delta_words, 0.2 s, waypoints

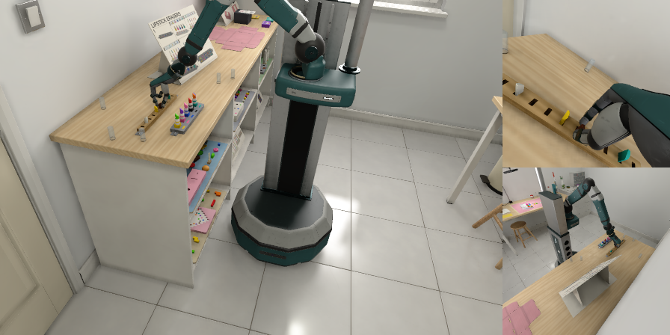R -338 689 1277, -5 98 -18, -97 0 26, 2, tips 15 34 124, 16 58 125, 6 43 73. Base. Camera 1526, 4 62 79, 100 -6 0

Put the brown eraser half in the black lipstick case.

R up 11 close 2t500505499i501495499m500500497 B500500500
